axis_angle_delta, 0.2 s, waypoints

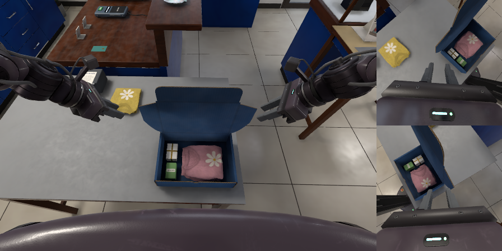R 442 -228 292, 23 46 -86, 89 -46 -1, 33. L 448 215 292, 29 -40 -87, -79 -61 2, 29. Base. Head 0 57. Camera 124 0 717, 54 0 -84, 0 -100 0

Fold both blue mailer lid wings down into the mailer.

right position: 0.8 -1.3 0.4; rotation: 0.18 -0.08 0.98 5.6; gripper: 3.0
left position: 1.0 -0.4 0.3; rotation: -0.12 -0.11 -0.99 8.6
base: 0.0 0.0 0.0
head: -0.3 0.0
